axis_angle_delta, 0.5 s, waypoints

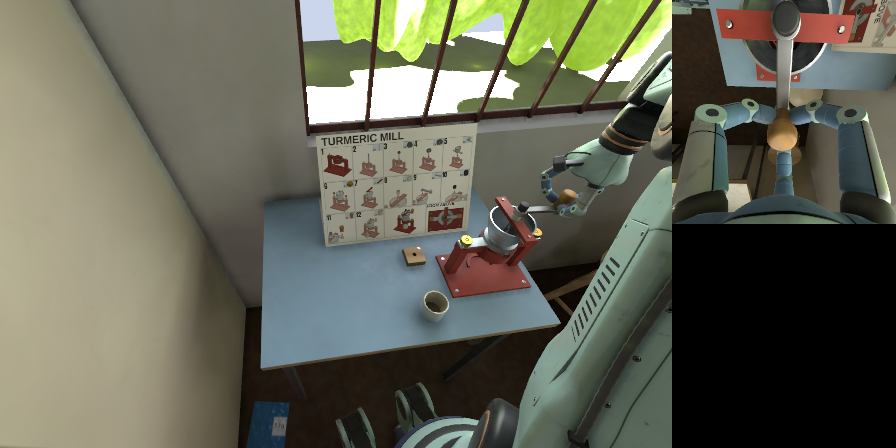R 279 -406 229, 2 8 -100, 76 -65 -4, 16, tips 0 -18 131, 13 7 132, -13 8 132. Base. Camera 49 183 676, 60 -23 -77, -35 -94 0

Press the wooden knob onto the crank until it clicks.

position: 0.0 0.0 -0.4; rotation: 0.93 -0.37 0.00 0.7; gripper: 0.1; thumb: 0.0 1.4 -1.0; index: -1.9 -1.0 -1.6; middle: 1.8 -1.2 -1.5
base: 0.0 0.0 0.0
